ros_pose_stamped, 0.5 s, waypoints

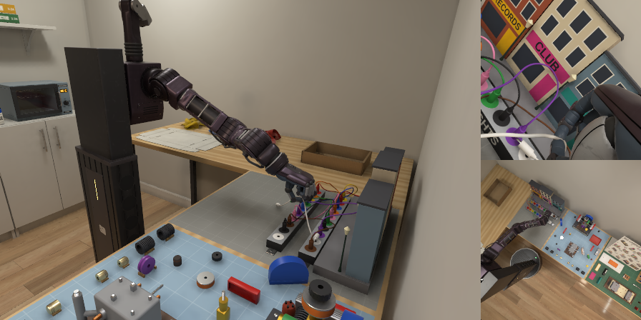R 23 -761 124, 5 -21 -98, 41 -89 21, 0, tips 15 32 90, 17 42 91, 6 38 53, -8 36 47, -18 35 43. Base. Camera -612 -1045 490, 74 58 -35, 63 -78 3
pose: {position: {x: 0.0234, y: -0.7609, z: 0.1244}, orientation: {x: 0.971, y: 0.213, z: 0.003, w: 0.107}}
gripper: {position: 0.0000}
thumb: {thumb_x: 0.0152, thumb_y: 0.0317, thumb_z: 0.0905}
index: {index_x: 0.0168, index_y: 0.0417, index_z: 0.0913}
middle: {middle_x: 0.0056, middle_y: 0.0376, middle_z: 0.0530}
ring: {ring_x: -0.0081, ring_y: 0.0358, ring_z: 0.0468}
little: {little_x: -0.0185, little_y: 0.0353, little_z: 0.0425}
base: {forward: 0.0000, left: 0.0000, turn_left: 0.000}

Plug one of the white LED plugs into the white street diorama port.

pose: {position: {x: 0.0223, y: -0.7521, z: 0.1740}, orientation: {x: 0.968, y: 0.204, z: 0.039, w: 0.143}}
thumb: {thumb_x: 0.0157, thumb_y: 0.0399, thumb_z: 0.0857}
index: {index_x: 0.0178, index_y: 0.0333, index_z: 0.0855}
middle: {middle_x: 0.0056, middle_y: 0.0376, middle_z: 0.0529}
ring: {ring_x: -0.0082, ring_y: 0.0352, ring_z: 0.0473}
little: {little_x: -0.0181, little_y: 0.0349, little_z: 0.0429}
base: {forward: 0.0000, left: -0.0001, turn_left: 0.000}
